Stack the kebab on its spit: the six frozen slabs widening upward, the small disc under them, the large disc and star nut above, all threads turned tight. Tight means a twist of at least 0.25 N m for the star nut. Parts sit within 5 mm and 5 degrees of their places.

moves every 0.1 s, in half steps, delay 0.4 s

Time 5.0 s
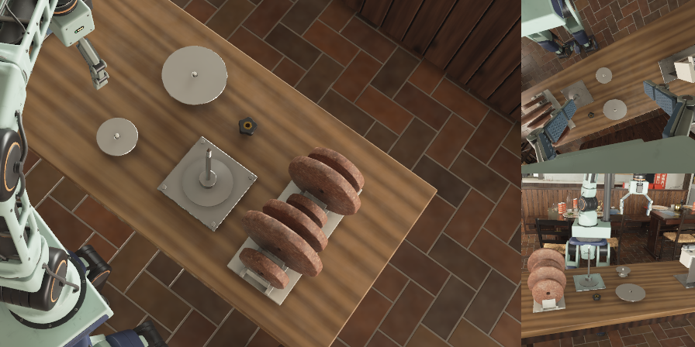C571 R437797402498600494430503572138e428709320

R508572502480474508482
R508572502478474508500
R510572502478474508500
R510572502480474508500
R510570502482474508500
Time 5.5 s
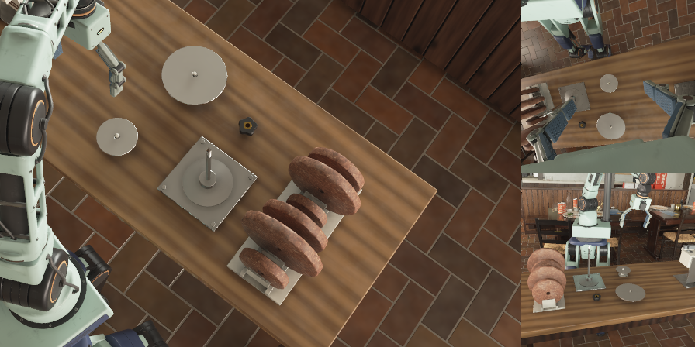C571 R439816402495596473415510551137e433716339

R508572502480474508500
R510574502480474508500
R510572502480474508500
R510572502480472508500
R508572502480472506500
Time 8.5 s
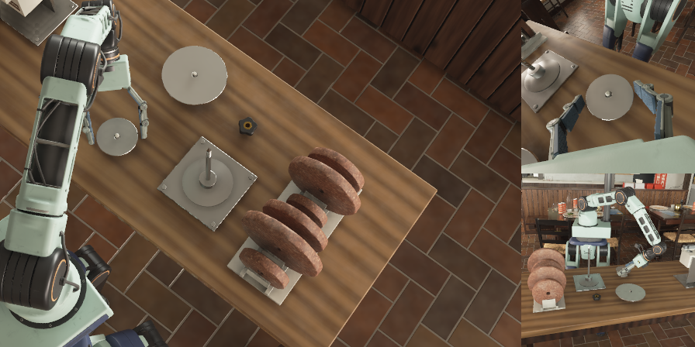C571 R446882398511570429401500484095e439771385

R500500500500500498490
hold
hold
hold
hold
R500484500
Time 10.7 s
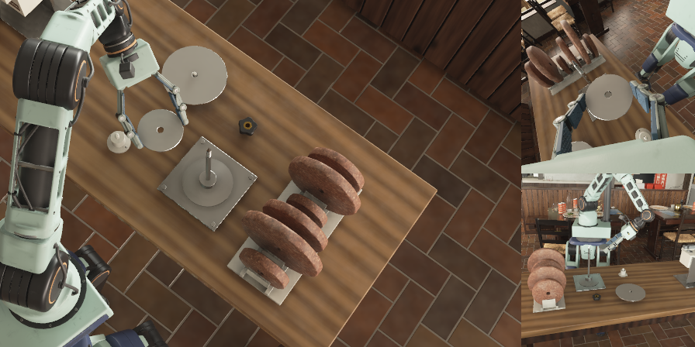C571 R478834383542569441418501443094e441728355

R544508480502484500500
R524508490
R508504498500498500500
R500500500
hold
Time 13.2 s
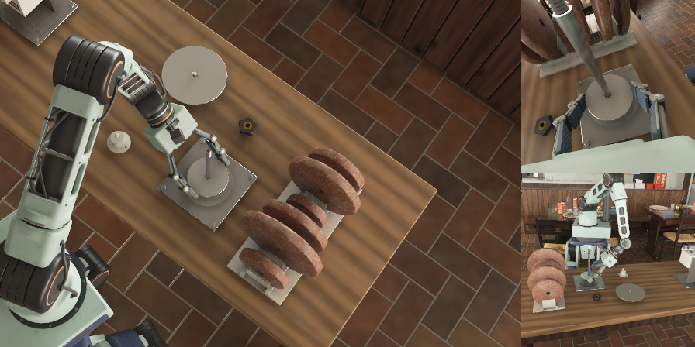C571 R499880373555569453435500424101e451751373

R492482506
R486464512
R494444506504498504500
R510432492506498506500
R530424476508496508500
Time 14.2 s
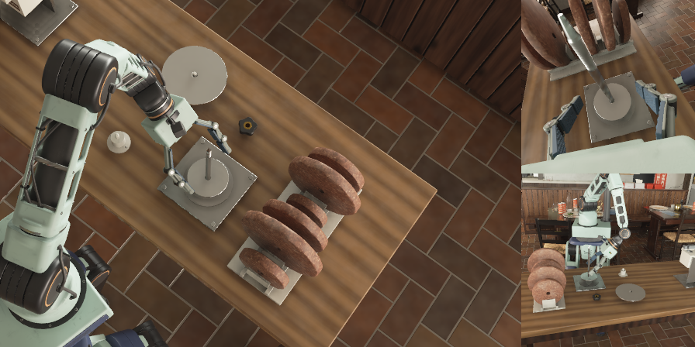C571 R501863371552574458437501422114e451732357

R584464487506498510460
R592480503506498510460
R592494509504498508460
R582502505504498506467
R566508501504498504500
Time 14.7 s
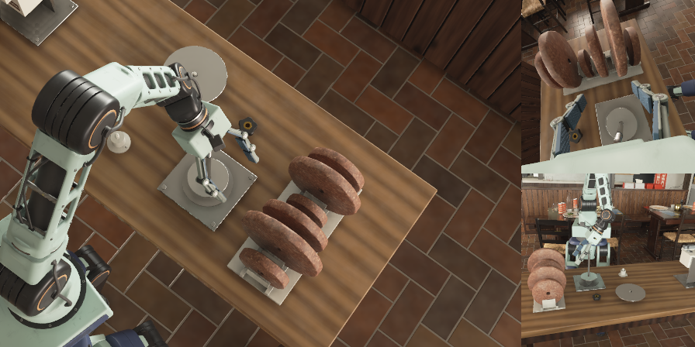C571 R518846362547582466440501420087e456721338

R550510497504498504500
R528506496
hold
R500500500500500498500
hold
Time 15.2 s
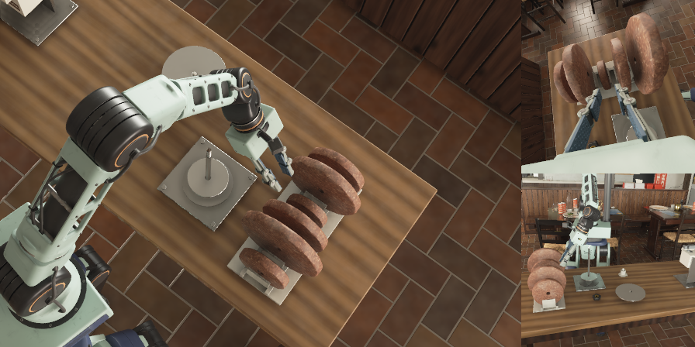C571 R540846363541586470441500419033e467726336

R500502500
R506516494
R514532486
R522544482
R524550480
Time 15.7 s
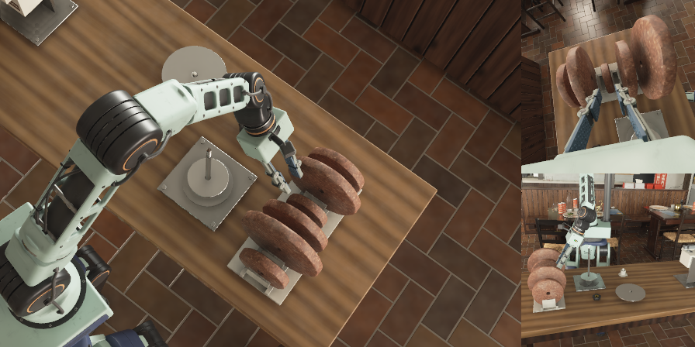C571 R542847362540587471441500419033e468727336

R524552482
R524552484
R522546484
R516534488
R508518494
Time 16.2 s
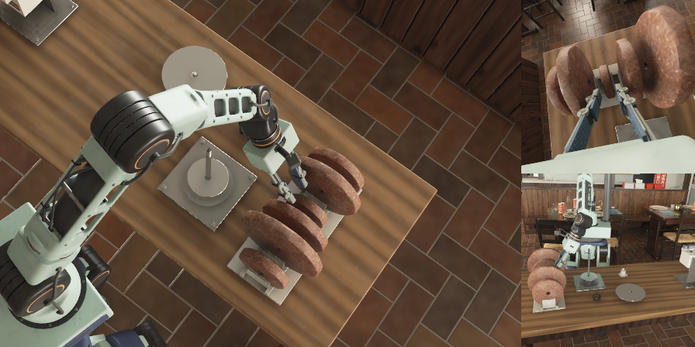C571 R547857358540587470441500419033e474733339

hold
hold
R500500500500500500488
hold
hold
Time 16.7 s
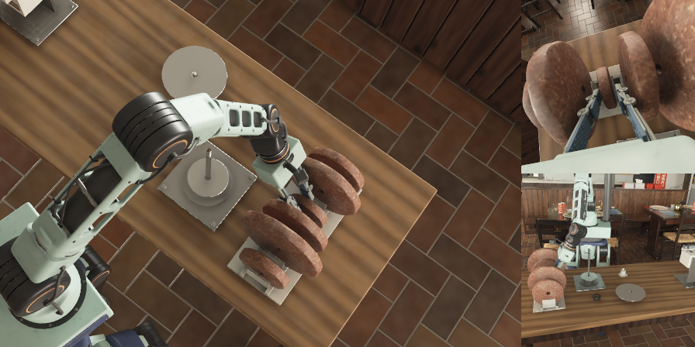C571 R551866355540587471441500419033e478738342

hold
hold
R500500498500500500497
hold
hold
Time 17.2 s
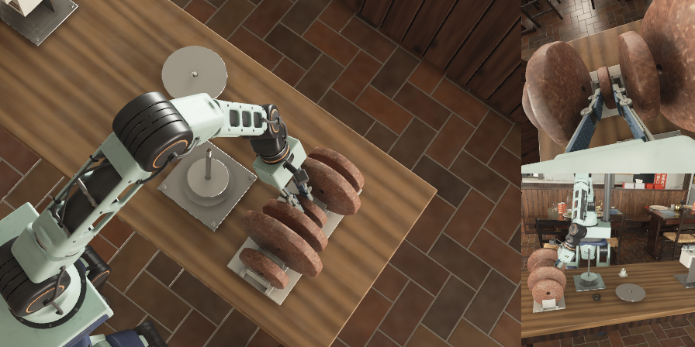C571 R551866355540587471441500419023e478738342

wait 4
R500486500
R498470502
R494452506
R488440508
R484426510494494500500
R480418514486486502500
R472422524480480504500
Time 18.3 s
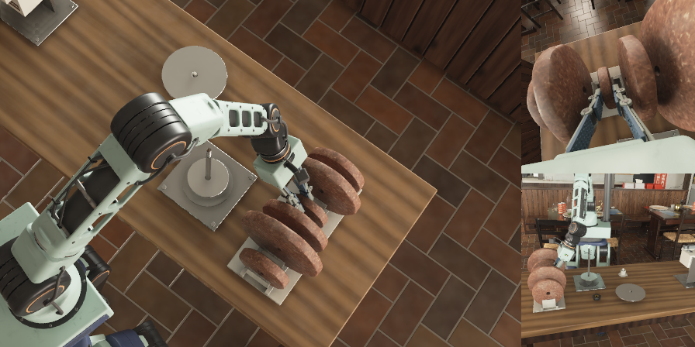C571 R551862355540587471441500419023e476734339

R468434528476476504500
R468448530472474504500
R468460528472476504500
R468466528472476502500
R468468524472474502500
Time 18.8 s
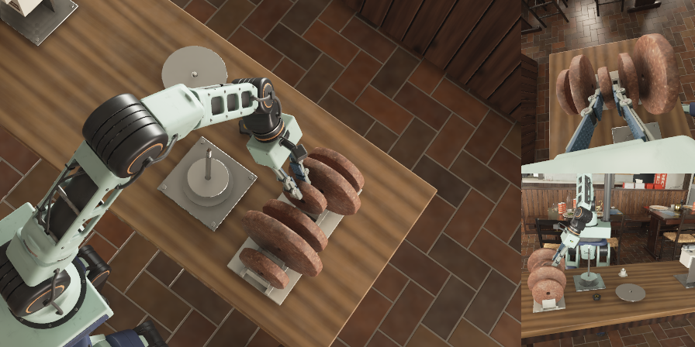C571 R545842359542584466451490413023e467726336

R466472518472476502500
R466478514472476502500
R464480512470476502500
R464480508470476500500
R462482506472476498500
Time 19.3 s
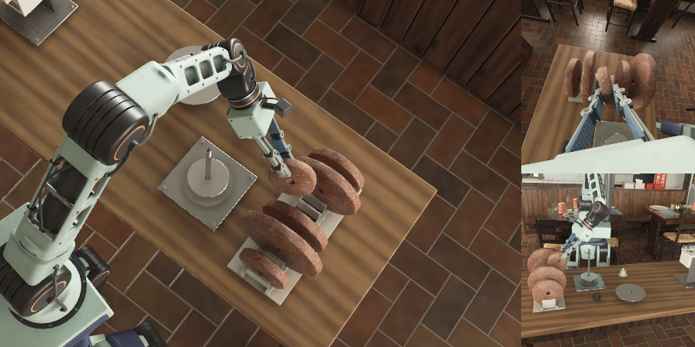C571 R536832367549575456473465410023e461725340

R462484504472478498500
R462484504472478498500
R460486504470476498500
R460484504470476496500
R460486504472476494500
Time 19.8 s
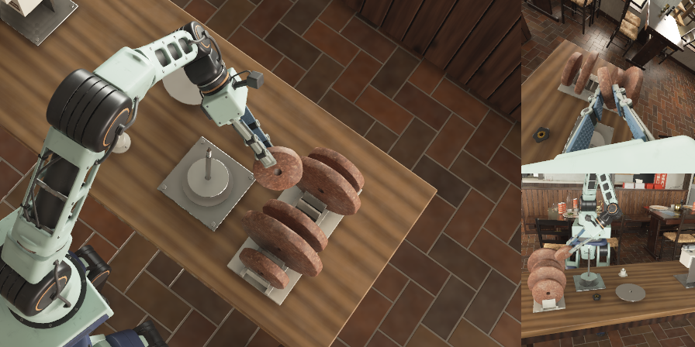C571 R526827369560563450493442419023e455725345

R460488502474476494500
R460488502474476492500
R460488502472476492500
R460490504472476492500
R458492502474476490500
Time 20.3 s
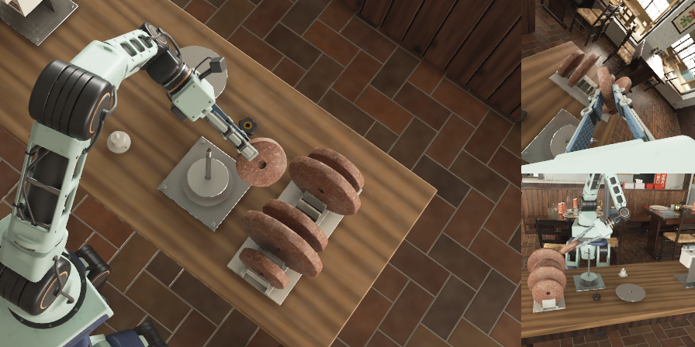C571 R516823370574546451507423437023e448724348

R458494502476476488500
R460496504476476488500
R460500504476474488500
R460504502476474488500
R462508502478476488500
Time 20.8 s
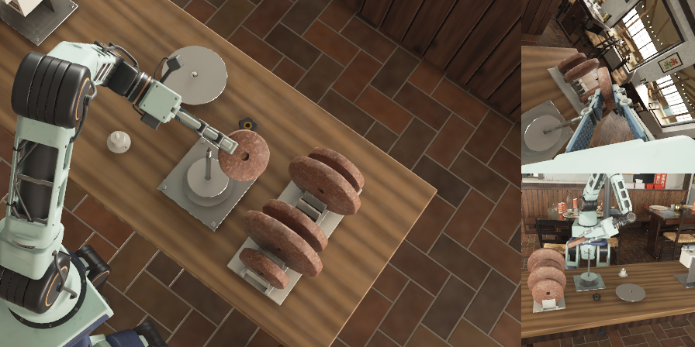C571 R505820371588528461512409460023e441725352

R466512504478476488500
R470516504478476488500
R474518504482478488500
R480518504486482490500
R486518502488486492500
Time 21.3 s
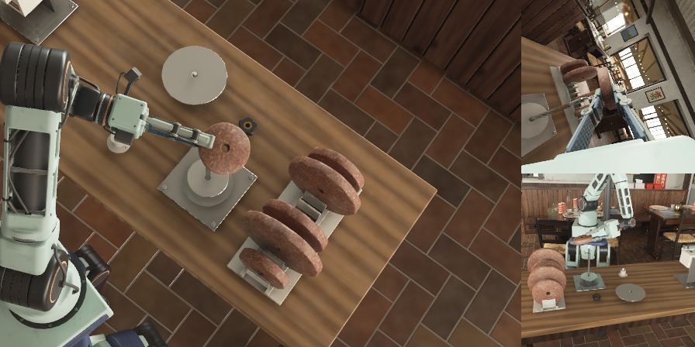C571 R494821372597512480508402483023e435731360

R490514500490490494500
R496506500494494496500
hold
R500500500
hold
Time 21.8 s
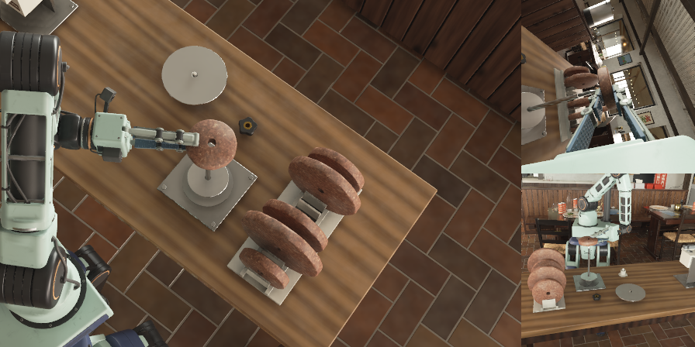C571 R488826373600501497501400499023e430739369

hold
hold
R500508500500500504500
R500518502500500508500
R504526502500500512500e516500498
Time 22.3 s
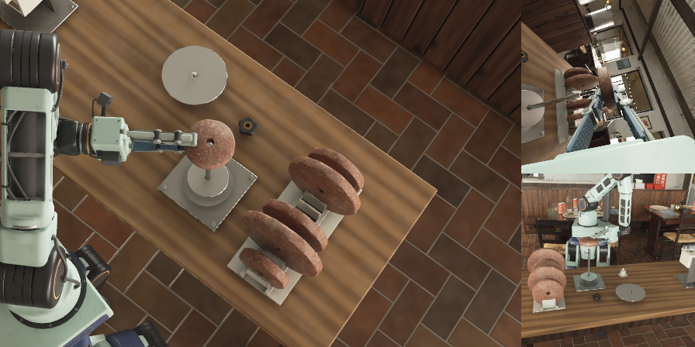C571 R488827373600500499500400500023e430740369

R506530502500500514500e520498496
R508540500500500512500
R504550498500500508500
R500560500
R498566500500498500500
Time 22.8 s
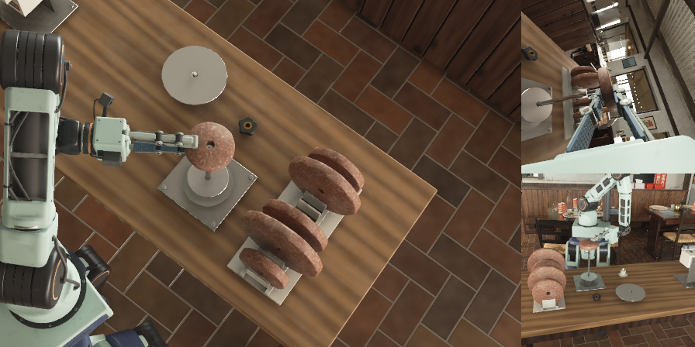C571 R489832373600508499508400500023e433739369

R496576502502498498500
R496582500500500496500
R498582500
R498576500500500500500
R498566498e504566522
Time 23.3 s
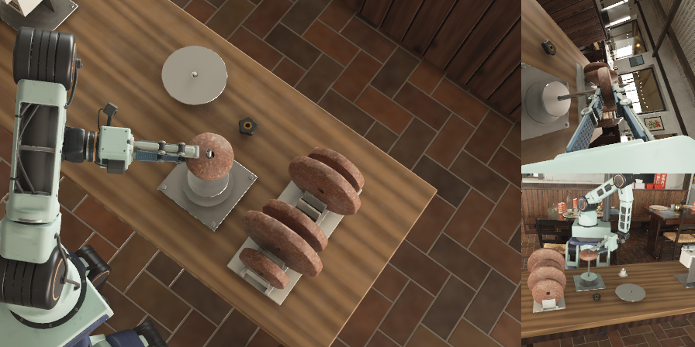C571 R488849373599511499511401500023e433754379

R500552500e506554514
R500540500
R500528500500500502507
R498516500
hold
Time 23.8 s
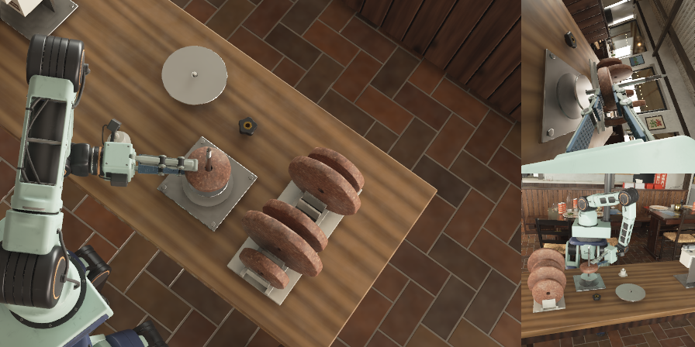C571 R488868373600510499510400500023e433775387

hold
R500498500
hold
hold
R484502500
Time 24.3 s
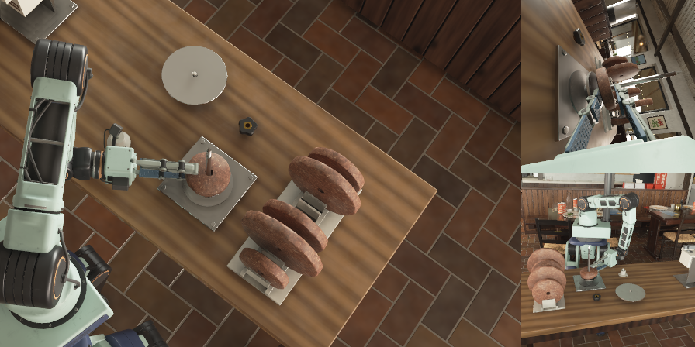C571 R488872373599511499511401500030e433779388

R468506500
R468512500
R476516500
R478516500
R476510500502500500500
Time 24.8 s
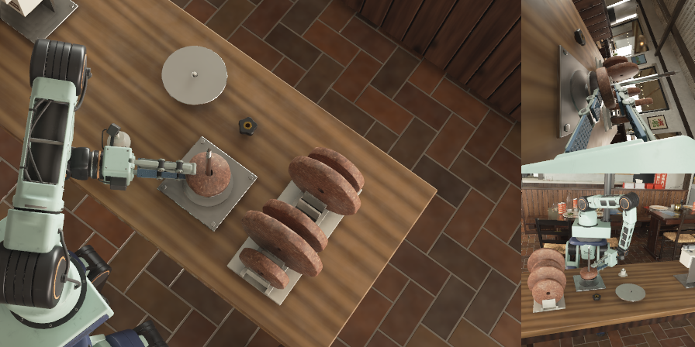C571 R484873373599511499511401500030e431780388

R478498496508506500500
R482486490514514502500
R488478480522518506500
R494474472526522506500
R500474468528524504500
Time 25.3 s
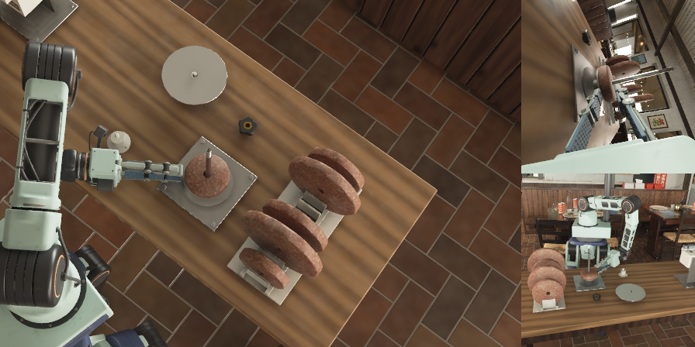C571 R478875373599510497510401497030e427783389

R504474468528524504500
R510474468528524506500e540450480
R516474466528526506500
R520478468528526504500
R522478468528526504500
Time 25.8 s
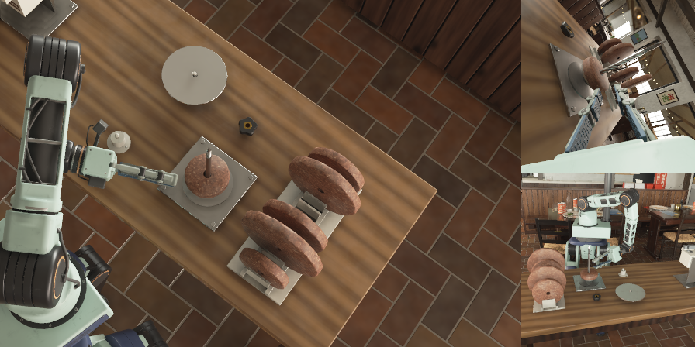C571 R477869366597518482512405472030e432771386

R524478470528524504500
R526478470528524504503
R526478470528524506500
R528480472528524506500
R530480472528524504500
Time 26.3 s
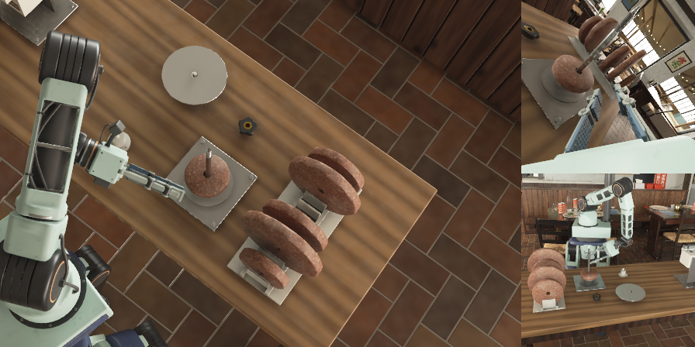C571 R482862357589530466507417445030e443757378

R530480472528524504500
R528480472528524504500
R528480470528524504500
R530480472528524504500
R530480472528524506500
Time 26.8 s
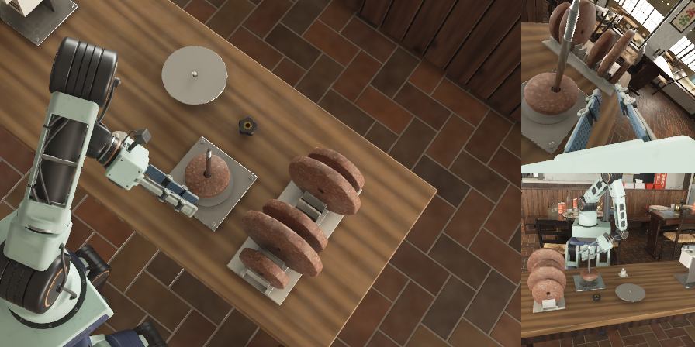C571 R490857349579544457496434425033e452740365

R530480472528524506500
R530480470528524504500
R530482472528524504500
R530482474528524504500
R532480474528524504500
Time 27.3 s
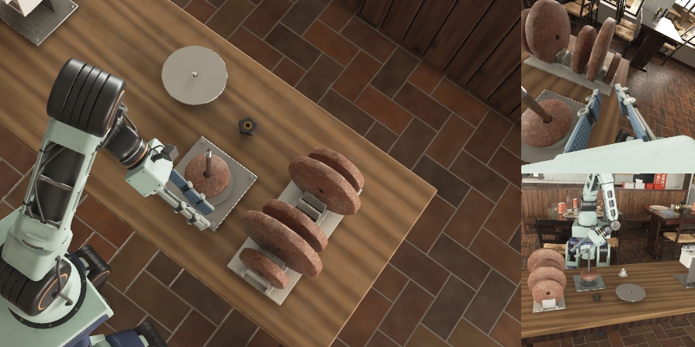C571 R498851341566560455480456413033e455726346

R532480474528524506500
R534482478530524506500
R536482478528524504500
R534482480526522504500
R532484484526520504500
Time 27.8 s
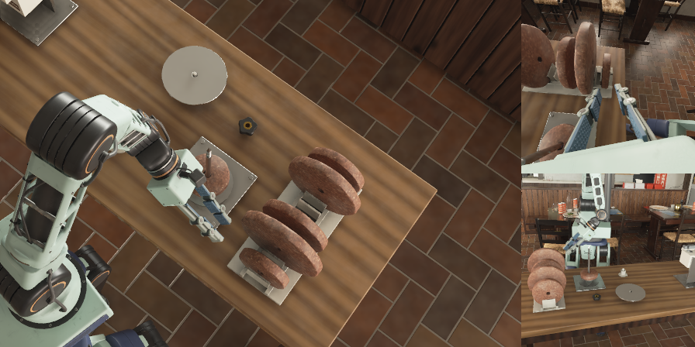C571 R506847334553574459461478411033e452716327

R530486486522518502500
R522490490514514502500
R512494496508508500500
hold
hold
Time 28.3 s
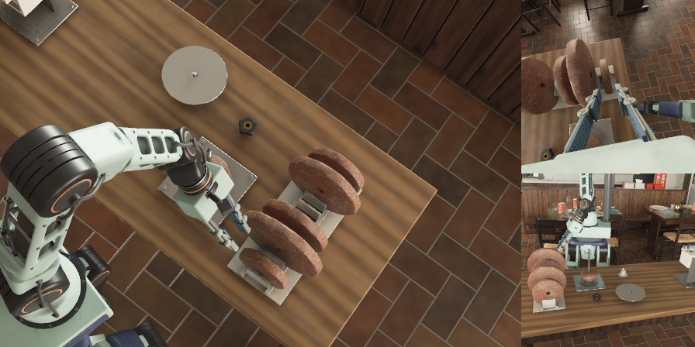C571 R515842329542585469444498417033e448711315

hold
hold
hold
hold
hold
hold
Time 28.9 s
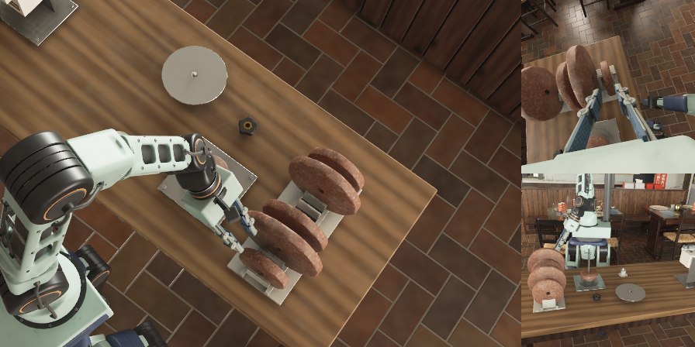C571 R517841329541586471441500419033e448711314

R504514496500500502500
R508530492
R516540488
R518540486
R520542484
R520544486
R520544486
R518540486
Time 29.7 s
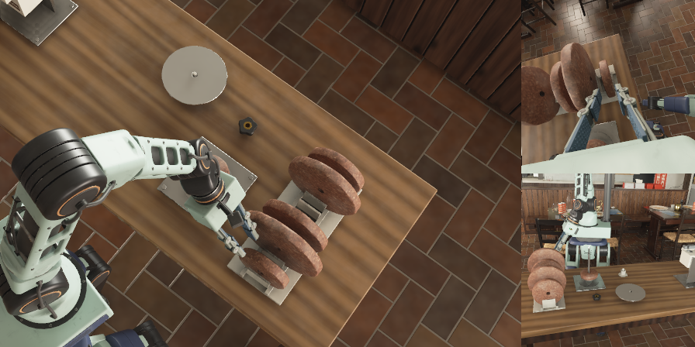C571 R519848327540587470441500419033e455714317

R516534488
R512526492
R508514496
hold
hold
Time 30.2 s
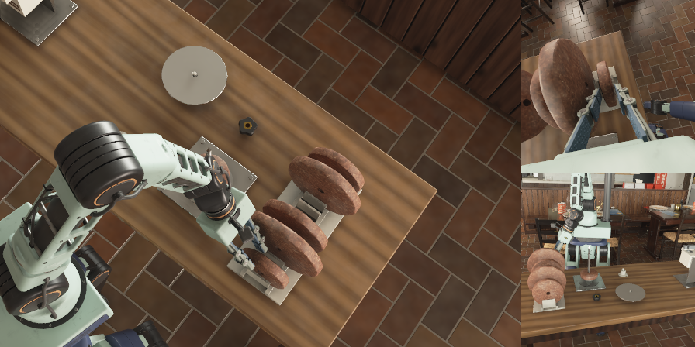C571 R524859323540587470441500419033e465720322

R500500500500500500488
R500500500
hold
hold
R500500500500500500497
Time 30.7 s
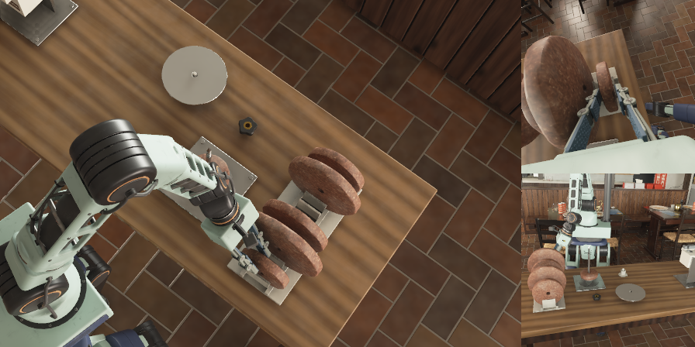C571 R526862322540587471441500419033e467721323

hold
hold
R498486502
R496470502
R492450504
R488436506498498500500
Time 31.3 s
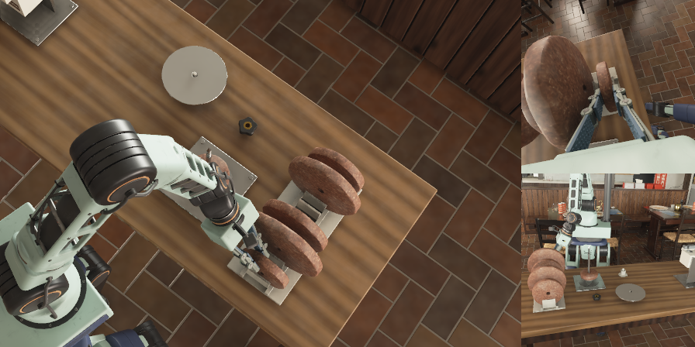C571 R526862322540587471441500419023e467721323

R484436506490492504500
R478444508482486508500
R474456512476482512500
R468464514474480514500
R466472516472478514500
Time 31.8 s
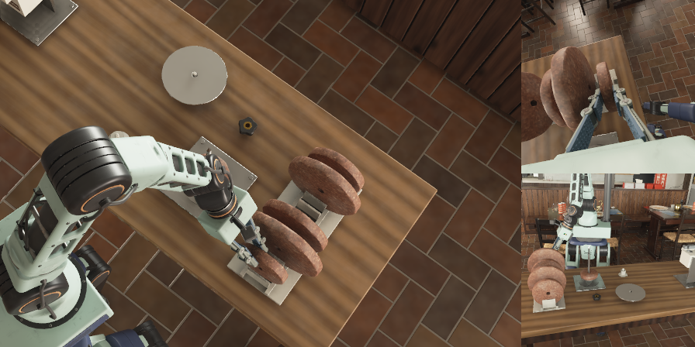C571 R523849323540586469443497418023e457714317

R468474518470476512500
R468476522470478510500
R468476522470478510500
R468478522472478508500
R468478524470476508500
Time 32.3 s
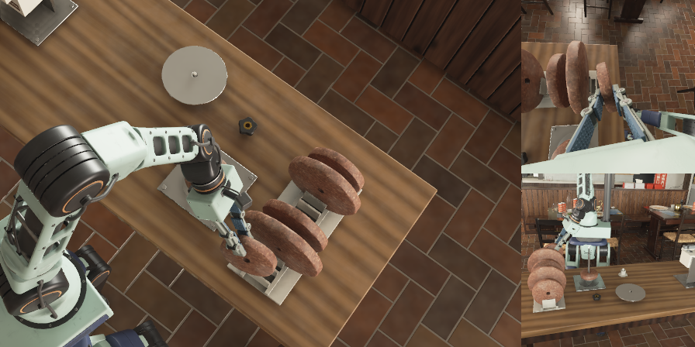C571 R515840327537582456462470413023e452713318

R470478526470476506500
R472480526470476504500
R472482526470476504500
R472482530470476502500
R476482534472476500500e510518540
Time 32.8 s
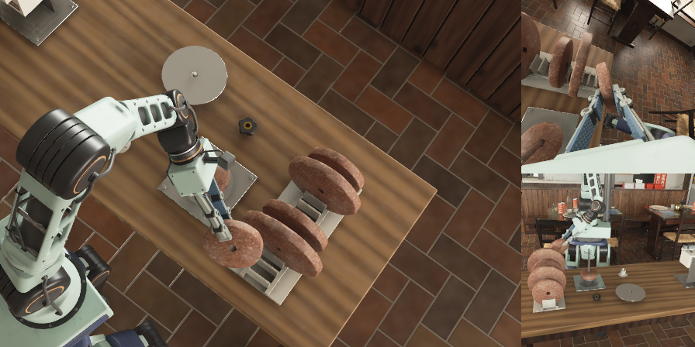C571 R506834333542571443484444419023e452715325

R478484534472474500500e508520540
R480486534472474498500
R480488538472474496500
R482488542472474494500
R484488540474474494500
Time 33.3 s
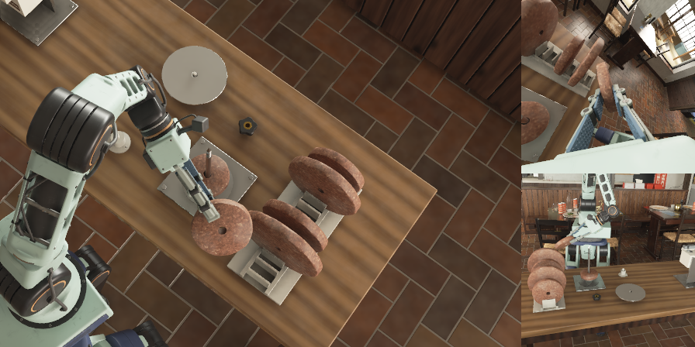C571 R499829342556555437502424435023e453719335

R484490540474472492500
R484490542476472490500
R484492544476472490500
R486492544476472488500
R486494544476472488500
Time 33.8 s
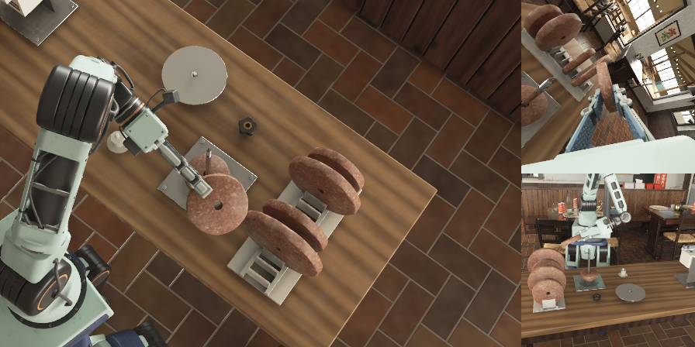C571 R494826352573536442511410458023e452726348

R486496542478472488500
R484498542480470486500e466530542
R484502542480472486500e454528542
R486506540482474488500e448526537
R490508534486478490500e452522529
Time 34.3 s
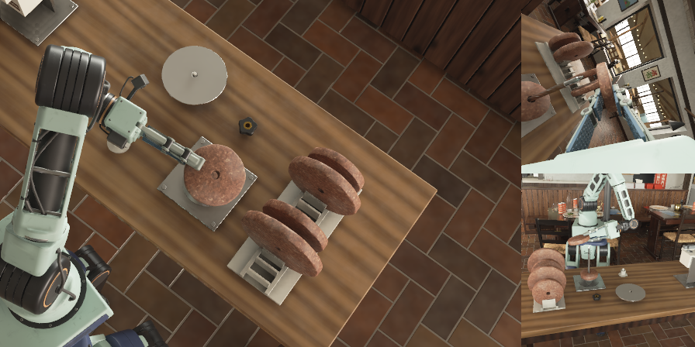C571 R490824365590516459509402482023e447734360

R492508524488484492500e460520524
R492508518492488494500e470516518
R496504510496492498500e482508508
hold
hold
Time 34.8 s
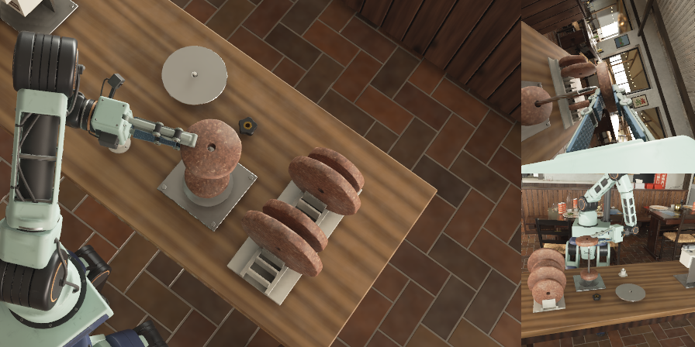C571 R487826374598502478501400498023e435741369

R500500500
hold
R500508498500500502500
R502518498500500506500
R506528498502500512500
R508534498504500514500
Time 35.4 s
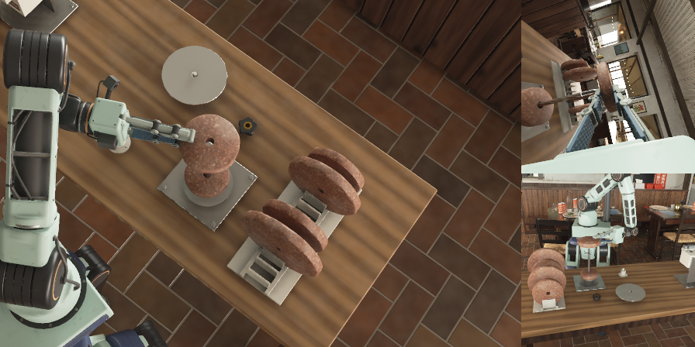C571 R487827375598501482501400500023e433741370

R506546498502500510500
R502558500500500506500
R500568500500500500500
R496572500500500496500
R496578500
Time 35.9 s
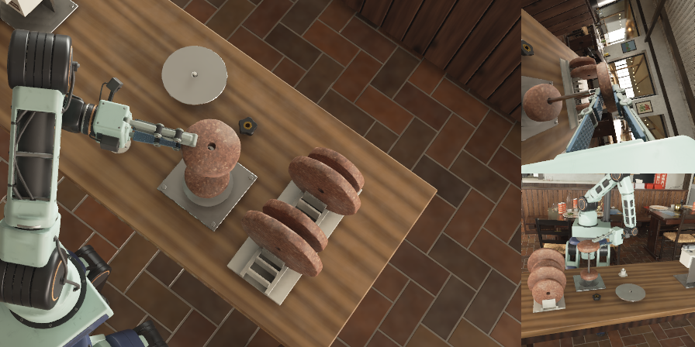C571 R488834375598510482510401498023e435743371

R498578500
R500570500
R498556500
R498542500
R498532500500500502507e506528508
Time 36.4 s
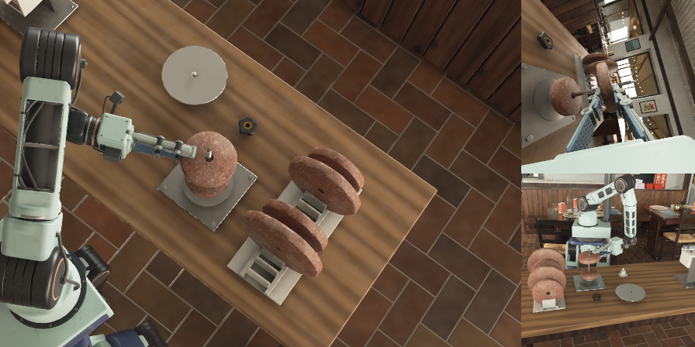C571 R487853375598510482510400498023e434762382

R500516500
hold
hold
hold
hold
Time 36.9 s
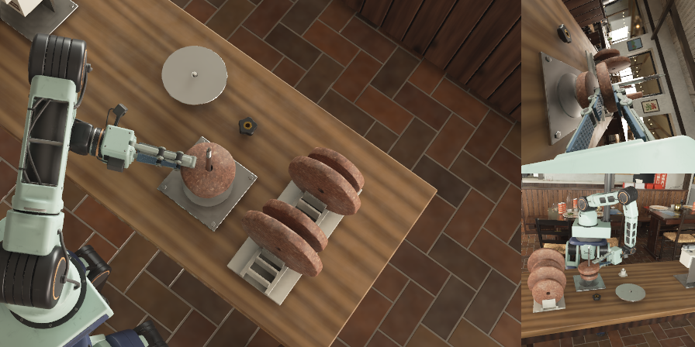C571 R487866375598510482510401498030e434772386

R484502502
R472508506
R472516506
R478518504
R476516504
R470508506502500500500
